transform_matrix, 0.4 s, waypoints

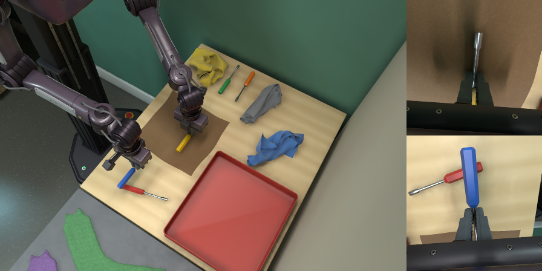R 377 -204 882, 0 -1 -100, -100 1 0, 6. L 440 27 816, 1 0 -100, 100 0 1, 6. Base. Camera 799 -510 1957, -24 42 -88, 85 53 2
right matrix: -0.008 -1.000 -0.002 0.377 -1.000 0.008 -0.007 -0.204 0.007 0.002 -1.000 0.882; gripper: 0.006
left matrix: -0.005 1.000 0.006 0.440 1.000 0.005 0.002 0.027 0.002 0.006 -1.000 0.816; gripper: 0.006
base: 0.000 0.000 0.000

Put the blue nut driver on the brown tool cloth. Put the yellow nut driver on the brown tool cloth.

right matrix: -0.008 -1.000 -0.002 0.378 -1.000 0.008 -0.008 -0.204 0.008 0.002 -1.000 0.882; gripper: 0.000
left matrix: -0.005 1.000 0.006 0.440 1.000 0.005 0.002 0.027 0.002 0.006 -1.000 0.817; gripper: 0.021
